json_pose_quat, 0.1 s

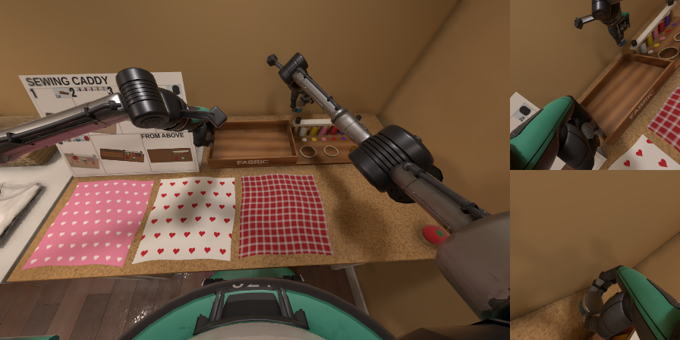R 718 -198 882, 14 0 -99, 62 -78 9, 34, tips 15 22 124, 24 72 125, 6 71 125, -10 41 57, -22 42 51. L 451 107 953, 0 0 -100, -96 26 0, 0, tips 21 -44 80, 17 -48 125, 6 -44 74, -10 -40 66, -22 -39 60. Base. Camera 126 -3 1293, 57 -2 -82, -4 -100 0
{"right": {"position": [0.718, -0.198, 0.882], "rotation": [0.023, 0.942, 0.330, 0.064], "gripper": 0.034, "thumb": [0.015, 0.022, 0.124], "index": [0.024, 0.072, 0.125], "middle": [0.006, 0.071, 0.125], "ring": [-0.010, 0.041, 0.057], "little": [-0.022, 0.042, 0.051]}, "left": {"position": [0.451, 0.107, 0.953], "rotation": [0.000, 0.607, -0.795, -0.001], "gripper": 0.000, "thumb": [0.021, -0.044, 0.080], "index": [0.017, -0.048, 0.125], "middle": [0.006, -0.044, 0.074], "ring": [-0.010, -0.040, 0.066], "little": [-0.022, -0.039, 0.060]}, "base": [0.000, 0.000, 0.000]}

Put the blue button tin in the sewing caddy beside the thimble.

{"right": {"position": [0.714, -0.201, 0.912], "rotation": [0.022, 0.942, 0.330, 0.063], "gripper": 0.019, "thumb": [0.016, 0.033, 0.122], "index": [0.023, 0.067, 0.125], "middle": [0.006, 0.066, 0.124], "ring": [-0.010, 0.042, 0.056], "little": [-0.021, 0.041, 0.051]}, "left": {"index": [0.017, -0.048, 0.124], "ring": [-0.010, -0.040, 0.067], "little": [-0.022, -0.038, 0.060]}}
